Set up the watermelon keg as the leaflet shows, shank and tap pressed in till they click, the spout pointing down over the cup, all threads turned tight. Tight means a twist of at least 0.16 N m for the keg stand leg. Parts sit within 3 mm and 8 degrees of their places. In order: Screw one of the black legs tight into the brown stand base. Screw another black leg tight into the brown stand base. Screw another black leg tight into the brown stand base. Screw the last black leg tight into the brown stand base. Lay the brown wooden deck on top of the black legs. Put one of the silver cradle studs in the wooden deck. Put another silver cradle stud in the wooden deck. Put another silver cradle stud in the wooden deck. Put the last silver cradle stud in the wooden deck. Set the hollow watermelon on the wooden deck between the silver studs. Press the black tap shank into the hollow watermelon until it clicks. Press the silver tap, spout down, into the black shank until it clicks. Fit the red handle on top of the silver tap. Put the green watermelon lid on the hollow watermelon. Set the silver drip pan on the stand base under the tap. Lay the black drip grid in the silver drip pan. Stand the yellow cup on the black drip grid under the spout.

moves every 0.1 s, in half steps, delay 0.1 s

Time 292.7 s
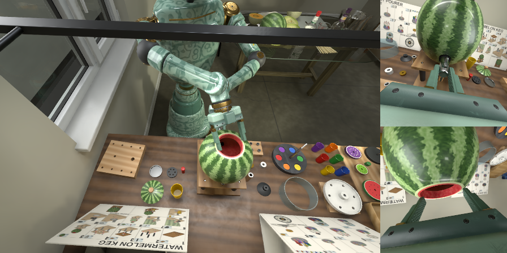C555 R540636322530568433592498539091e462592396 L537672359497532405400500503023e592640456

hold
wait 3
L501502497500500500500
hold
hold
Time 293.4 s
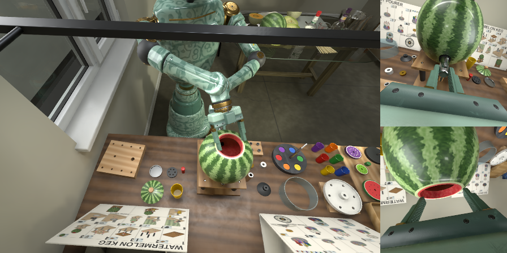C555 R540636322530568433592498539091e462593396 L537672359497532405400500503023e592640456

hold
L500502496
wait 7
L500502496500500500522
hold
hold
hold
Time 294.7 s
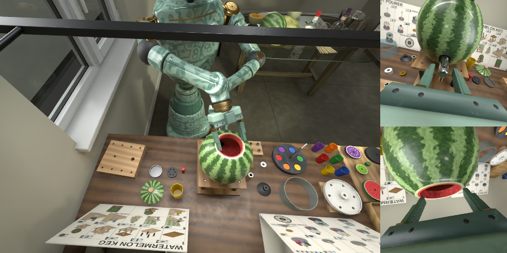C555 R540636322530568433592498539091e462593396 L536672359497532405400500503045e592640456

R498536496 L502504499
R498522496 L503502516
R497502497506500508460 L505500540
R496476500503500507460 L519502560
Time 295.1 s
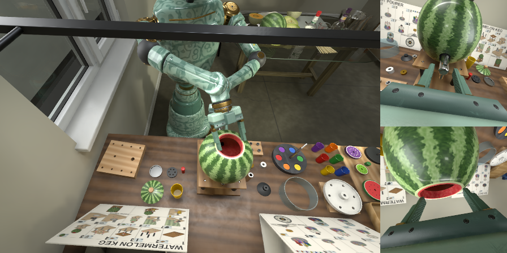C555 R540636322529570435592498539087e462592396 L537672363497532405400500504045e595641458

R489452505502500504460 L536506574
R455456512501500502484 L556510578498500501500
R419478515502498504500 L571516573
R400498513503498503500 L577518566
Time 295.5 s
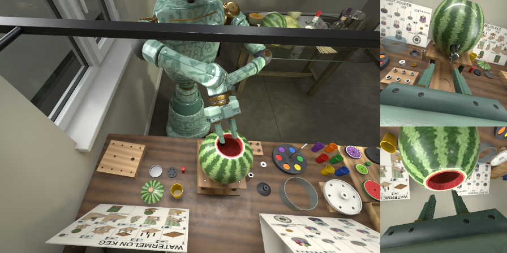C555 R530628324528571435592500540039e452586397 L549673379497531405400500504045e609643472

R397510510505498502500 L579520565
R400524513508498503500 L581518566
R405538513511498504500 L581518566e554478583
R414558509511496504500 L579518567e548474584
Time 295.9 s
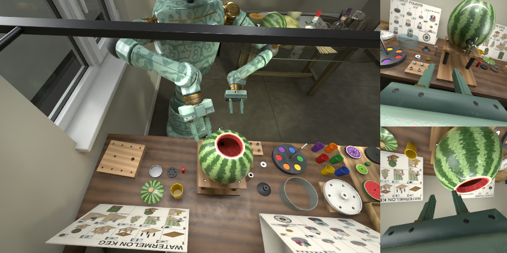C555 R509632326528574439591500541039e431586397 L566677394497532405400500503045e622640490

R424574507508496503500 L581518566
R438584504506498504500 L581520566
R454590501505498502500 L579516567
R469596499505498502500 L579516565
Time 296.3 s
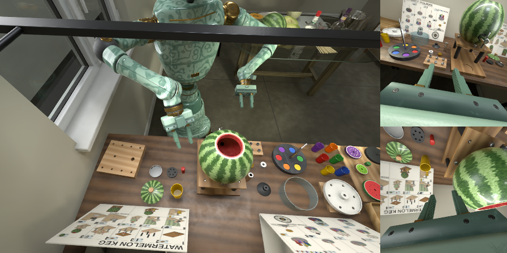C555 R495650326527578443590500543039e421594398 L584681409497531405400500503045e630634510

R478600499 L572516559
R488602499503500501500 L557512546
R496602500505498502500 L537508532
R502602499 L518506516
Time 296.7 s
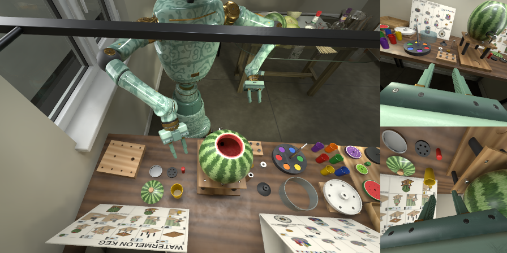C555 R492673326527580446590500544039e422605396 L596684419497531405400499503045e631629524

R506602499503498501500
R506598499503498501500
R506590499503498501500 L500498500
R504568500
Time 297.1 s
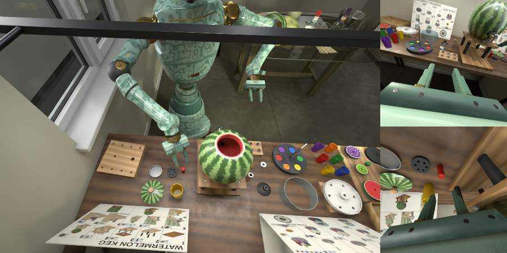C555 R493695325527582449589500546039e428617395 L597684420497531405400499503045e631629524

R504544498
R502522499500500500500
hold
hold
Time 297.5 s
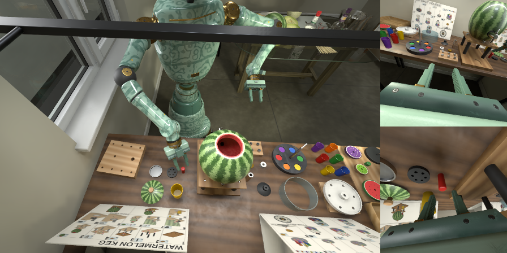C555 R493702325526582449589499545039e431621395 L597684420497531405400500503045e631629524

hold
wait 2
R503508497
R507520490
R507532490
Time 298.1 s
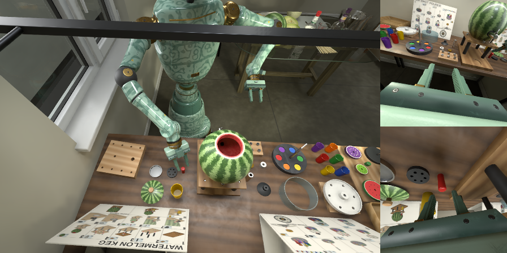C555 R494704324527582449589499546039e433623394 L597684420497531405400500503045e631629524

R503536492
R500530496
R500522500500500500500
hold
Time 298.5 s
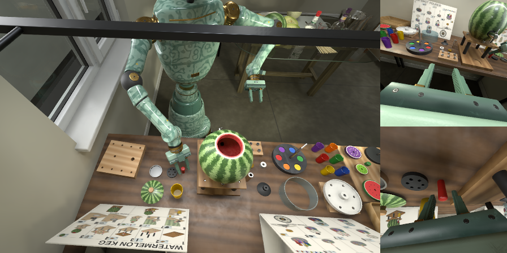C555 R495711323527582449589499546039e437627395 L597684420497531405400500503045e631629524

R498502501
hold
R498500501500500500472
hold
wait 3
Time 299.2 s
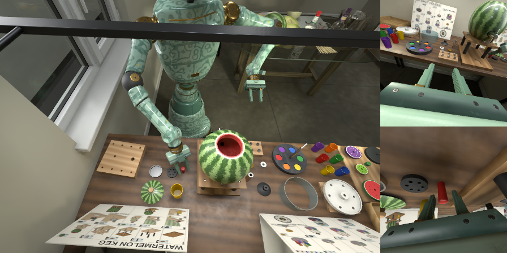C555 R495711323527582449589499546039e437628395 L597684420497531405400499503045e631629524

hold
hold
hold
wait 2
R500482500
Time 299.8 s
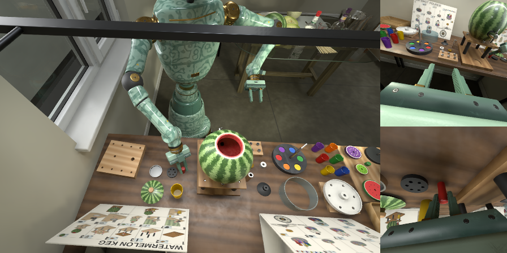C555 R495711323527582449589499546020e437628395 L597684420497531405400499503045e631629524

R500460504
R504440518502502499500
R508428536503504501500
R513422551501506502500
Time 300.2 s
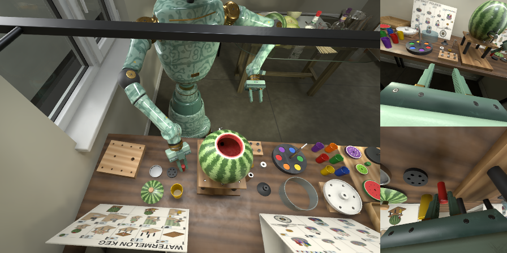C555 R495701325526582449590499545020e431619394 L597684419497531405400499503045e631629524

R516422559500506500500
R519422560502506499500
R522422558502506499500
R527422558
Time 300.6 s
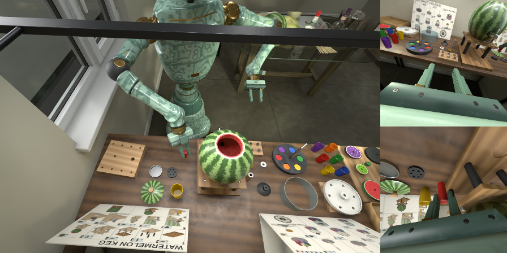C555 R499684338524582448591499541020e425608395 L597684420497531405400499503045e631629524

R531422556501502502500
R537422551501504502500
R543422546500506500500
R551422538500506500500
